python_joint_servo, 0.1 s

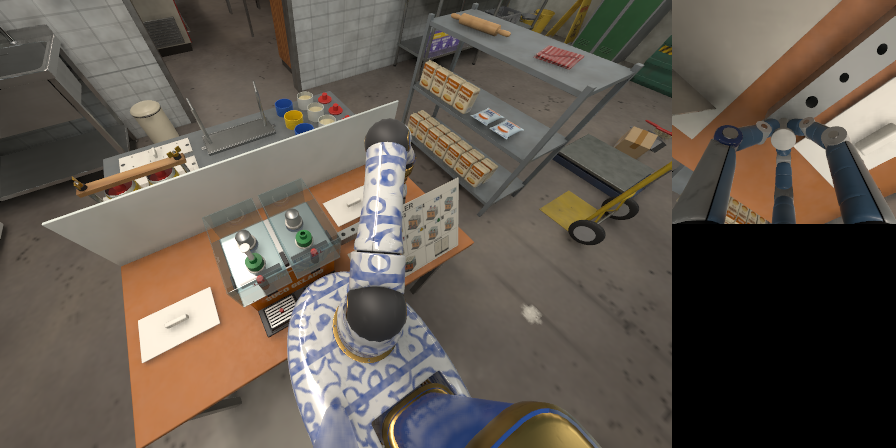R joints 34 63 -20 80 24 46 -83, 414 -383 74, -7 5 -100, 94 35 -4, 10, tips 0 -14 146, 11 6 146, -10 6 146. Torso joints 587. Base. Camera 1 116 878, 47 -27 -84, -49 -87 0
arm.servo_j([0.599, 1.108, -0.345, 1.398, 0.427, 0.796, -1.449])
arm.gripper.move(0.010)
arm.move_thumb(0.000, -0.014, 0.146)
arm.move_index(0.011, 0.006, 0.146)
arm.move_middle(-0.010, 0.006, 0.146)
torso.move(0.587)
base.move(0.000, 0.000, 0.000)

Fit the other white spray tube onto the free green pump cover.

arm.servo_j([0.595, 1.081, -0.350, 1.411, 0.420, 0.810, -1.446])
arm.gripper.move(0.000)
arm.move_thumb(0.000, -0.006, 0.143)
arm.move_index(0.001, 0.001, 0.141)
arm.move_middle(0.000, 0.000, 0.141)
